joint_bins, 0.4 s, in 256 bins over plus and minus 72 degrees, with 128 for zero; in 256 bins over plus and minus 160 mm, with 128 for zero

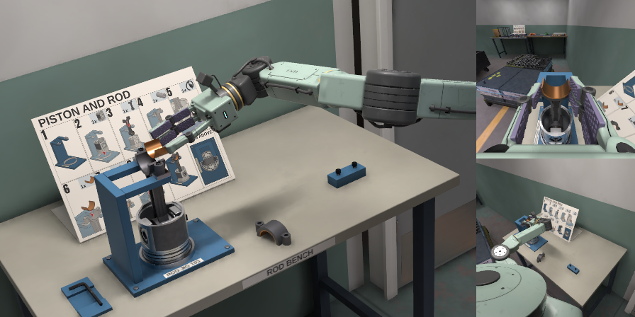R joints -65 110 100 92 146 86 -99, 841 399 1029, 40 88 -26, 91 -42 0, 49. Torso joints 611. Base. Camera -101 1444 1711, 52 -71 -47, -83 -54 -11

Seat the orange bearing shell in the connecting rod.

128 127 129 127 129 127 128 83 128 128 128 128
